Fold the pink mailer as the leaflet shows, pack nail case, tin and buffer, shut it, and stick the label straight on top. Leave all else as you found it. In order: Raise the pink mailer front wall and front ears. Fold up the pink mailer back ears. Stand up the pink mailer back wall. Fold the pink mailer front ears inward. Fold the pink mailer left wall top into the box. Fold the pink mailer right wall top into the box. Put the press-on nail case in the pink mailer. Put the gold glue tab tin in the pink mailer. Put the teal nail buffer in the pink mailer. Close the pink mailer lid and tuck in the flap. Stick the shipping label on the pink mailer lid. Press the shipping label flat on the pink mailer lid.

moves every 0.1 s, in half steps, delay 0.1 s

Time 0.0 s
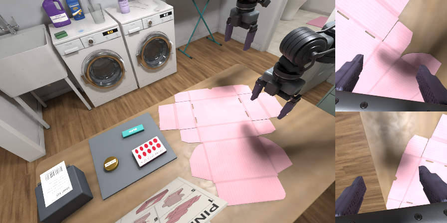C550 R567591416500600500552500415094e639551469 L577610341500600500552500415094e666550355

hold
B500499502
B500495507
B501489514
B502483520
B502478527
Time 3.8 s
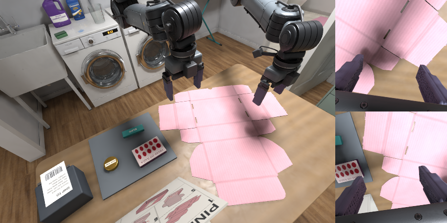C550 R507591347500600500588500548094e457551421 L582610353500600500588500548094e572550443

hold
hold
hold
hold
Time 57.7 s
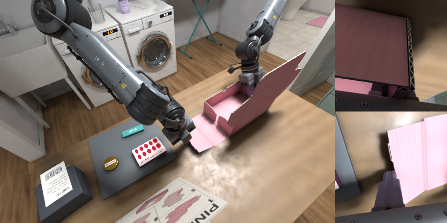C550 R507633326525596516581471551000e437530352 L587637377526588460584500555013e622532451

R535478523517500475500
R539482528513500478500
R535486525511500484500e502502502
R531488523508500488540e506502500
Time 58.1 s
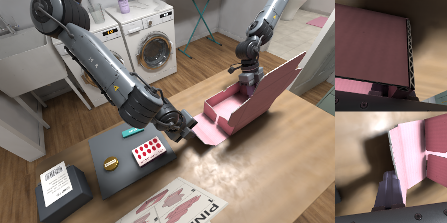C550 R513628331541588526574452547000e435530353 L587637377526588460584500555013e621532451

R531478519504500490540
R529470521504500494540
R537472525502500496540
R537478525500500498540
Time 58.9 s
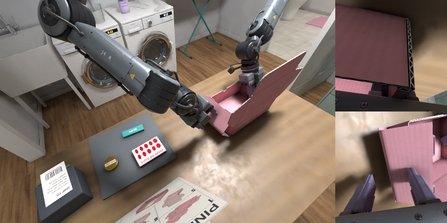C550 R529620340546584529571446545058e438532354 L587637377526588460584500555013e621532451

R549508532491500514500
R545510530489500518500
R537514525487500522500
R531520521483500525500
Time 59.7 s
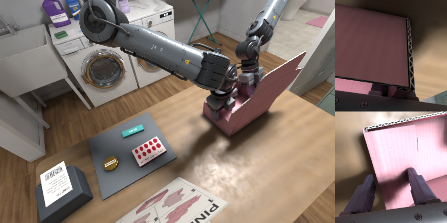C550 R544626350517598511582479553058e459538356 L587637377526588460584500555013e621532451

R496520494467502513500e508502502
R494522490452504500500e472500499
R488524492452502488500e452492490
R488524498459500480500e455484480
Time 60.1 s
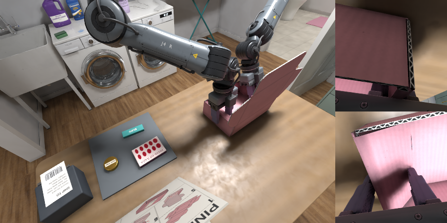C550 R544631348512598483584499554057e461538356 L587637377526588460584500555013e621532451

R486522495463500479500
R490518500469500479500
R486510493481500485500
R482504489492498494460
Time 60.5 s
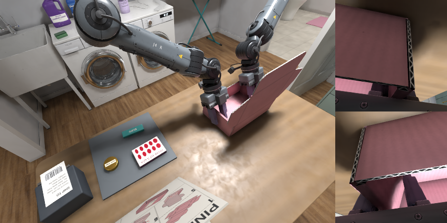C550 R542635348525588459585500553040e456535352 L587637377526588460584500554013e621532451

R486500491
R488502492
hold
hold
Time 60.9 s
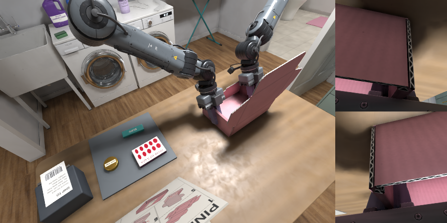C550 R539635346527587458584499554013e454533351 L587637377526588460584500555013e621532451

R500502502
R502500502
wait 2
R502504502500502500508 L500504500496500498515
R502510502 L502496498
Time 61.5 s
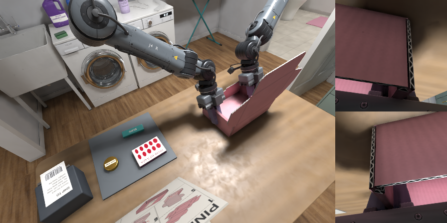C550 R539635346527587458584500554012e454533351 L587637377526588459584500555013e621532450

R500518502
R500526502
R500532502
R500532502500500500510 L498494504
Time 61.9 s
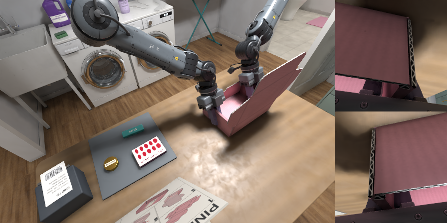C550 R540636346527587458584500554014e455534351 L587636376527587459584500555028e622532451

R500530502500500498505 L489462518e520484507
R498526500 L483428531500500500500e537472521
L491410532500502512500e548464548
R498526498 L499408528499504526512e551456572
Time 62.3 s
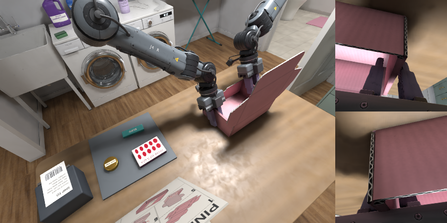C550 R540637347527588460584499554022e455534352 L584625381525587458584502554028e626529453

L527418529499504538500e557440588
R500528498 L553430536498506546500e561418592
L568438545498508550500e557404586
L566446543498506548500
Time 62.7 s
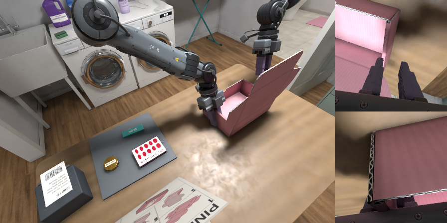C550 R540637347526588461584499554019e455534352 L591608387496590456582528550036e638515471

L543466528501504530500
L516486511
L502498502
hold
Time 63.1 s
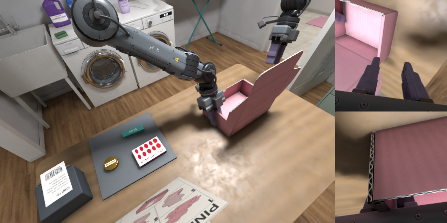C550 R540637347526588461584499554019e455535352 L598602392479588456577542548040e644503480

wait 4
L502500504
L504500504
hold
hold
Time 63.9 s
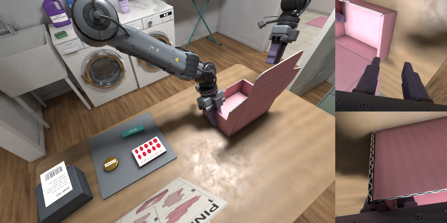C550 R540637347526588461584499554019e455535352 L599602392479588456577542549040e644503481

hold
R498504496492502498509
R498478498e496488488
R496444508e483478479
R491418514e465474477
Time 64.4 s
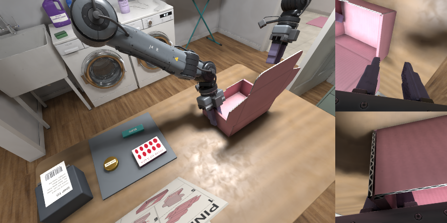C550 R539635347526588460584500554019e454534351 L599602393479588457577542549040e644503481

R487414516e461476480
R486418507e458476486
R468438489500494502500e448472486
R449462472502486504500e439464484
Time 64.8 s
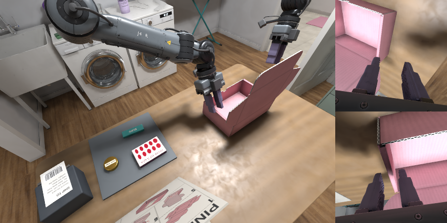C550 R537617350527587458585500553028e445529347 L599602392479588456577542549040e644502481

R436482458502470510500e437452480
R430496453503454518540e441444478
R428506455505448520540e451444478
R427512461505446520540e459446480
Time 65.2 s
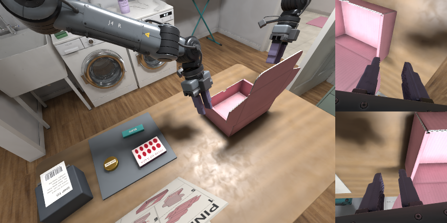C550 R523612342528590466570505571028e431518343 L599602392479588456577542549040e644502481

R425516463505444520540
R425516465505446520540
R423518465503446520540
R425518465503446520540
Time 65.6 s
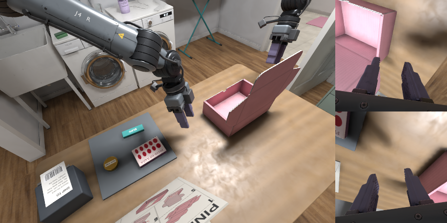C550 R506615334525595481533510594054e423508340 L599602392479588456577542549040e644502481

R425518465505446520500
R425518465505446522500 L500500500
R425518465503446522500e507480486
R425518467503446520500e511482484
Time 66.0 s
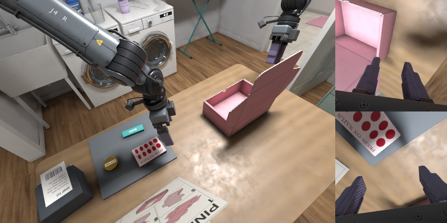C550 R489619326515599493490509599094e421502338 L599602393479588456577542549040e644502481

R425518465505446520500
R431518467505450520500
R459510480502470512500
R488504496500490504500
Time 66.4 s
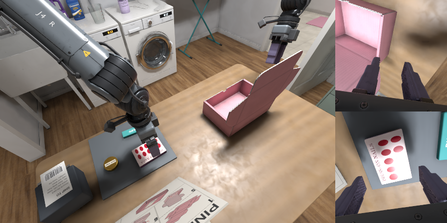C550 R473623318502600500451501587094e423499335 L599602392479588456577542549040e644502481

hold
R502500500
hold
hold
R498544500500502500497
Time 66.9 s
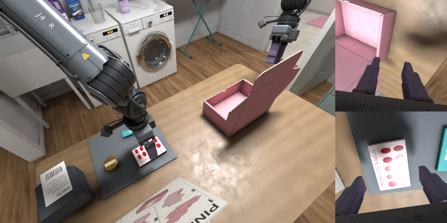C550 R471623318500600500447500585094e423499335 L599602393479588456577542549040e644502481

R496582498
R498566502
R500530498
R498512496
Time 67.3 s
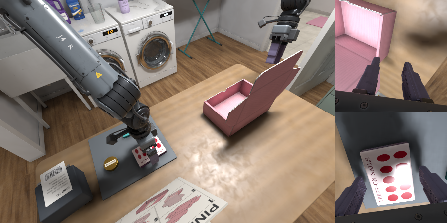C550 R471635318500600500447499585094e429506336 L599602393480588457577542549040e644502481

R500508500500500500497
hold
hold
R500500500500500500497
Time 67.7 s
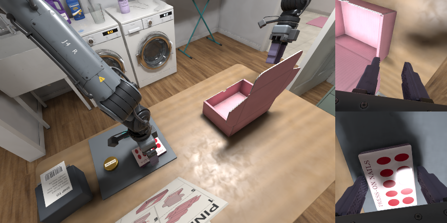C550 R471637317500600500447500585088e430507336 L599602393479588457577542549040e644502481

hold
R500500500500500500497
hold
R500500500500500500497
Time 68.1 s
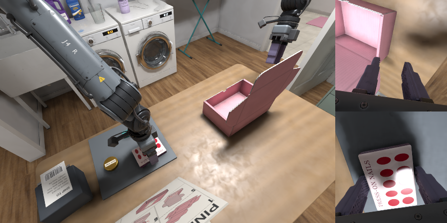C550 R471637317500600500447500585081e430507336 L599602393479588457577542549040e644502481

hold
R500500500500500500497
hold
R500500500500500500497
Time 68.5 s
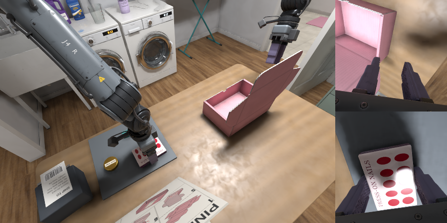C550 R471637317500600500447500585075e430507336 L599602393479588457577542549040e644502481

hold
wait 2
R502456502500500500497
R510414504500504500500
R532410511500518500500e476454489
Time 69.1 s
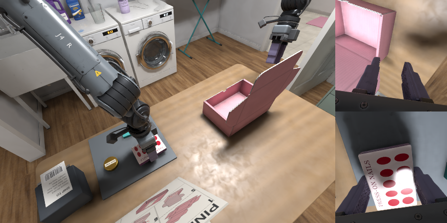C550 R471630318500600500448500585074e428505336 L599602393479588457577542549040e644502481

R561430526500532500500
R583456537500538500500
R590478541502542500500
R594486544502542500500
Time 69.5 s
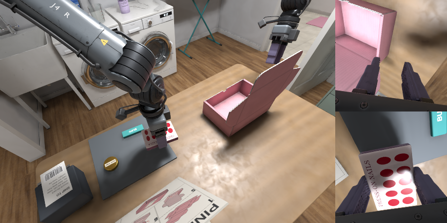C550 R485617324500600500470500595074e427500334 L599602393479588456577542549040e644502481

R596486542500542500500
R594486542500542500500e568528493
R594486542500544500500e572526495
R592488542500544500500e576528499
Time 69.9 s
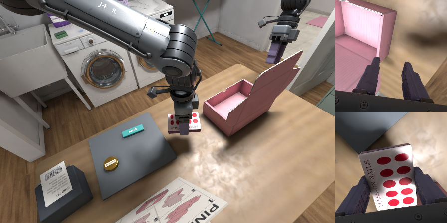C550 R507614333500600500503500600074e441506332 L599602393480588456577542549040e644502481

R592492546500542500500e578530505
R592496550500542500500e582532513
R592502550500542500500e583532519
R590506551500542500500e583532525
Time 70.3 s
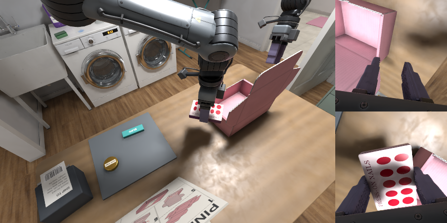C550 R528612343500600500535500594074e458513333 L599602392480588456577542549040e644502481

R590506551500544500500e583530529
R588508553502544500500e585528535
R588508551500542500500e584524541
R588506551500542500500e584520547
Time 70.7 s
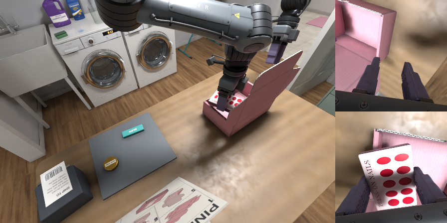C550 R545614354500600500561500579074e478520340 L599602393479588457577542549040e644503481

R590508553500542498500e584516553
R588508551500532500500e584508555
R582506549500522500500e582500555
R551502530
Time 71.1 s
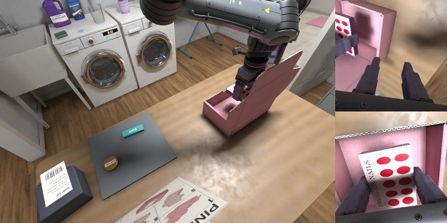C550 R568616367499600501583500556074e497523351 L599602393479588457577542549040e644502481

R516500509
hold
hold
R500536500
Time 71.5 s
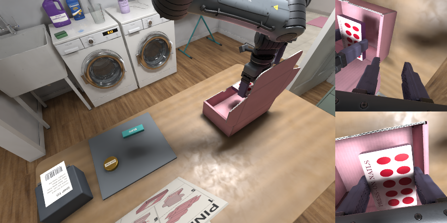C550 R572616369500600500584500554074e503523356 L599602392479588456577542549040e644502481

R498574500500502500500
R498586502
R500580500
R500556498
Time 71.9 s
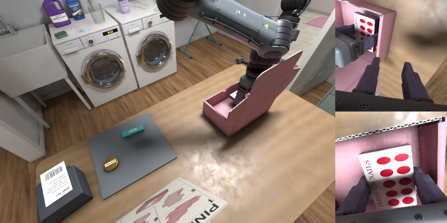C550 R572631369499600501585500553074e506526362 L599602393479588457577542549040e644502481

R500530500
R500514498
R500508500498500500508
R500504500
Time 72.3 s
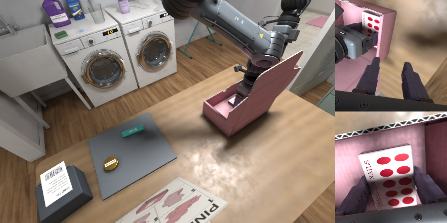C550 R572638369500600500585500553074e509527367 L599602393479588457577542549040e644502481

hold
hold
hold
hold
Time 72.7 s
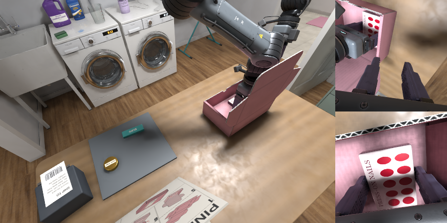C550 R572638369500600500584500554082e509527368 L599602393479588456577542549040e644502481

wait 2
R500456502
R500410500e468482439
R498394494
R492402494
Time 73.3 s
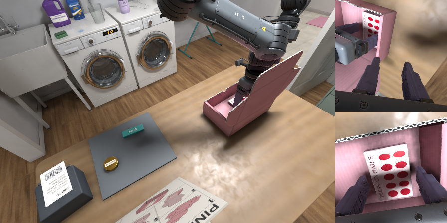C550 R572628369500600500584500554082e505526361 L599602393479588456577542549040e644502481

R465430479
R434458455
R416482445500500500500
R414496445498500498500e410496453
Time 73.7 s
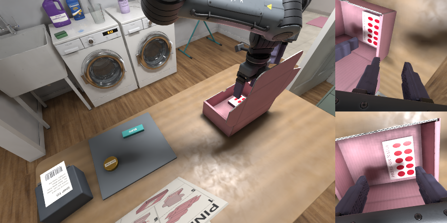C550 R564612364500600499584500554082e495524350 L599602393479588456577542549040e644502481

R412502445496500498500e408492456
R412500443496500498500
R412500445496500498500
R414502445
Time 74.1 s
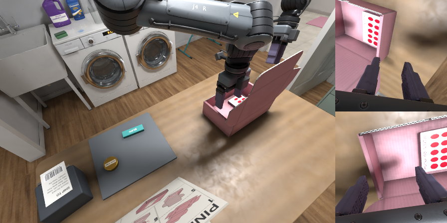C550 R545612352502600497584500554082e474522341 L599602393479588456577542549040e644503481

R414502445498500498500
R412502445496500498500
R408504448496500498500e408470491
R408506454496500498500e410468497
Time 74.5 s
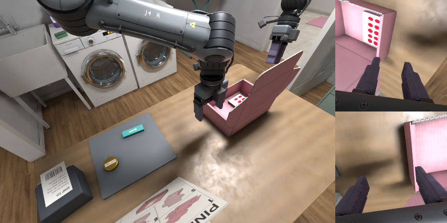C550 R525612339503600495584500554082e453519337 L599602392479588456577542549040e644502481

R407510460496500498500e410470505
R405512466496500498500e412470511
R403512466496500498500e415468515
R403512466496500498500e421466517
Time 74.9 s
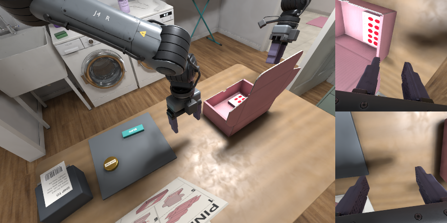C550 R504614330505600492584500554082e433512338 L599602393479588457577542549040e644502481

R403512466496500498500e427464519
R403512466496500496500e433464521
R403512466496500496500
R403512466496500498500
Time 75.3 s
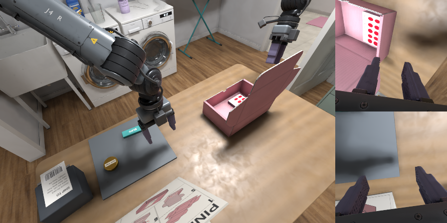C550 R482617323507599489584500554082e416504342 L599602393479588457577542549040e644502481

R405512464496500498500
R405512464496500498500
R403512466496500498500
R403510466496500498500
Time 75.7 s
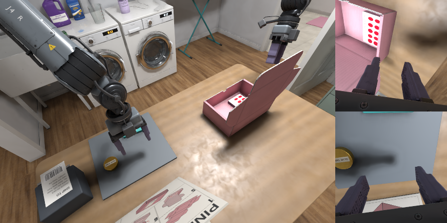C550 R461620315509599486584500554082e406497347 L599602393479588456577542549040e644502481

R403510466496500498500
R411510469496500498500
R447508482
R484502495498500500500
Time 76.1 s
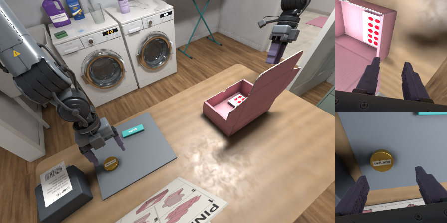C550 R439622308511598483584500554082e400493351 L599602393479588456577542549040e644502481

hold
hold
R498544502500500500497e520528491
R498582504
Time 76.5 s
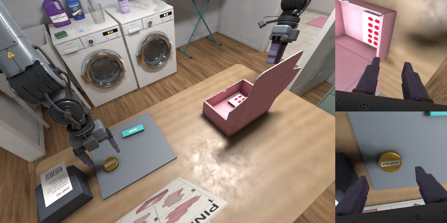C550 R437622307511598482584500554082e400492351 L599602393479588457577542549040e644502481

R502566504
R498530502
R496510498
R500508502500500500497
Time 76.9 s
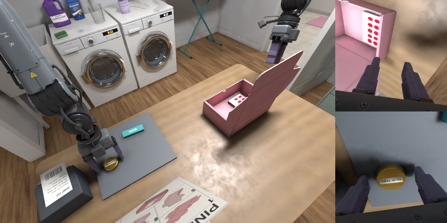C550 R437635308511598482584500554079e405501350 L599602393479588457577542549040e644502481

hold
R500500500500500500497
hold
R500500500500500500497
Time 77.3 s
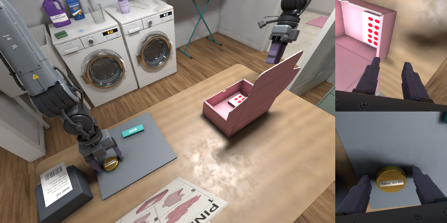C550 R437636308511598482584500554073e406502350 L599602393479588457577542549040e644502481

hold
R500500500500500500497
hold
R500500500500500500497
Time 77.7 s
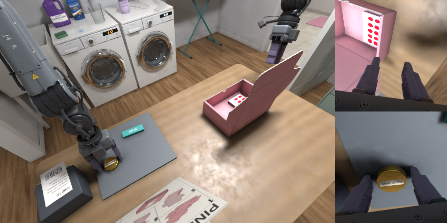C550 R437636308511598482584500554067e406502350 L599602393479588457577542549040e644502481

hold
R500500500500500500497
hold
R500500500500500500497
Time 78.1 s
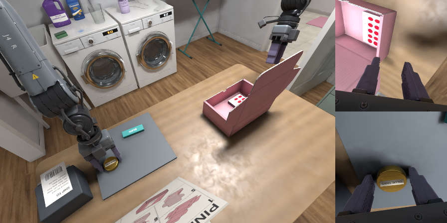C550 R437636308511598482584500554061e406502350 L599602393479588457577542549040e644502481

hold
R500500500500500500497
hold
R500500500500500500497
